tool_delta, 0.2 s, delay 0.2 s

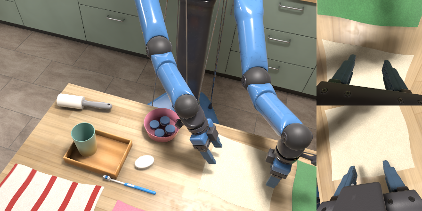R 200 928 568, 48 85 -22, -41 0 -91, 61. L 386 933 486, 0 100 0, -41 0 -91, 61. Camera 1863, 0 77 64, 100 -1 0

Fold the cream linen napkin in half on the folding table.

R482500518501500500500 L501500537
